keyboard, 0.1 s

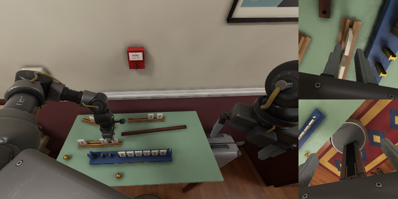R 243 319 142, 0 100 0, 86 0 -50, 110. L -231 686 351, 0 100 0, 5 0 -100, 24. Head 20 45. Camera 789, 0 71 70, 100 0 0

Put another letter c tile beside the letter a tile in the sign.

L> f10
